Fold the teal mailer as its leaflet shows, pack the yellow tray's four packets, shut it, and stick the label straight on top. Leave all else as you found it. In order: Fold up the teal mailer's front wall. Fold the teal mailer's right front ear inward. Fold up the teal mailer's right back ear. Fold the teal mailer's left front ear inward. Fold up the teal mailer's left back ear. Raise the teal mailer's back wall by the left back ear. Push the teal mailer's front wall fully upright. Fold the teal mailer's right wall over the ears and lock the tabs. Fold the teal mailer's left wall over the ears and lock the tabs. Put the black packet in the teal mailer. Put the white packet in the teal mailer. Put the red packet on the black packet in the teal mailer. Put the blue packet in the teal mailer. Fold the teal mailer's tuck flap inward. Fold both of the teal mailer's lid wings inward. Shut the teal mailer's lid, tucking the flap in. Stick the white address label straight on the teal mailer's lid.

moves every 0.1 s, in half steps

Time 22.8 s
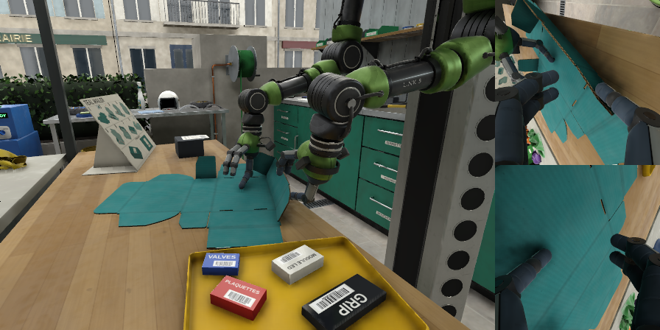C517 R490566440468571438467430437071t500459645i512547647m488547647e576483495 L522556402465564569529577444044t500531646i512470647m488470646e615482396

Rt500486500 L412494520496518498500
Rt500485500 L418490540493524497500
Rt500484500 L430496561491526497500
Rt500483500 L449504577491530497500
Rt500482500 L472510585491536497500t500499499
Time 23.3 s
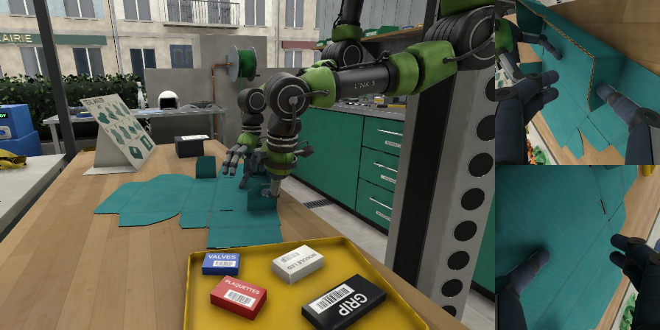C517 R490566439468572438467430436073t500458645i512547647m488547647e576483495 L507556411477567570521574436046t500532646i512470647m488469646e599484391

Rt500481500 L498514584492542498500
Rt500480500 L522518577492546498500
Rt500479499 L537520564493548500500t500499500
Rt500479499 L546522549493550500500
Rt500478499 L543520534493544500500
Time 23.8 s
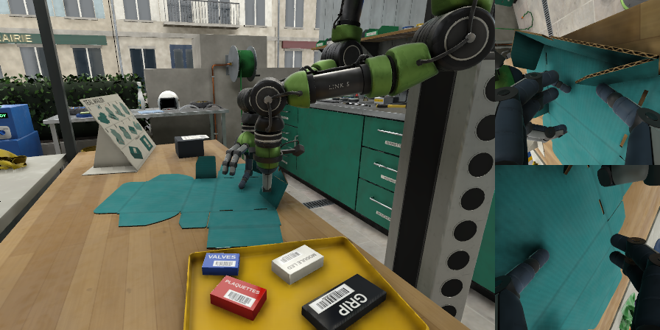C517 R490565439468572438467430436074t500456646i512547647m488547647e576483495 L511560426500572570500570428045t500531645i512470647m488469646e593484391

Rt500477498 L535516522493534500500
Rt500476498 L517510510494516499500
L497504495494498499500
Rt500475497 L477496482497480499500
Rt500475497 L463490472498464501500
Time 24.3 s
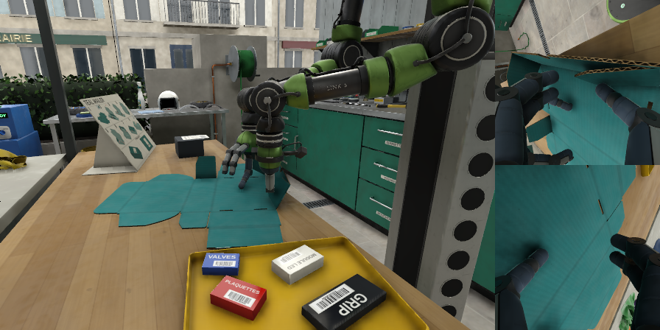C517 R490565439468572438467430437075t500455646i512547647m488547647e576483495 L514562427507575566493567426044t500531645i512470647m488469646e593484391

Rt500474497 L458486461500456500500t500501501
Rt500473496 L461484447500452500500
L473484429500450500500
Rt500473496 L491486409500452500500
Rt500472496 L489492403500456500500
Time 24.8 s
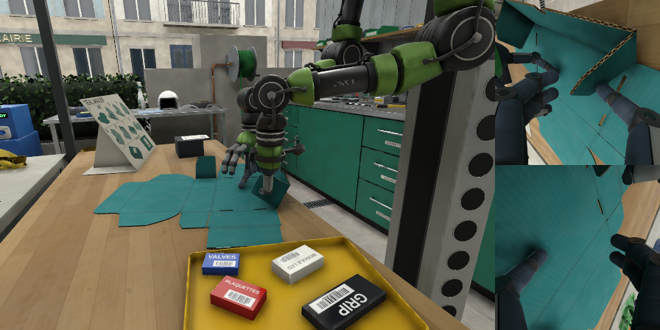C517 R490565439468571438467430437076t500454646i512547647m488547647e576483495 L507559415485574565517567427045t500532646i512470647m488469646e595484390

Rt500472495 L467498406503464501500
Rt500472495 L431502414504470502500
Rt500472495 L402506422507476503500
Rt500472495 L384508427508478504500
L376508430508480504500
